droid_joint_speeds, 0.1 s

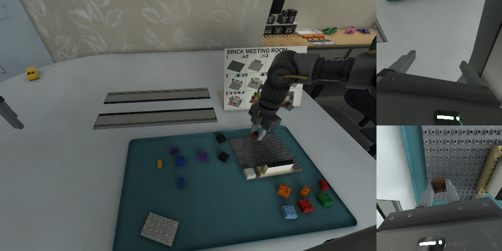R joints 103 50 -116 97 -73 7 37, 520 -409 68, 0 0 -100, -99 -14 0, 30. L joints 147 38 -132 115 -70 38 -138, 451 317 307, 0 0 -100, -90 43 0, 110. Torso joints 932. Base. Camera 130 -21 582, 69 -18 -70, -25 -97 0

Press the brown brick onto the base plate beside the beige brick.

[-0.01, -0.04, 0.00, -0.04, 0.00, 0.01, -0.01, 1.00, -0.02, 0.00, -0.02, -0.05, 0.00, 0.00, -0.05, 0.00, 0.000, -0.102, 0.002, -0.50]
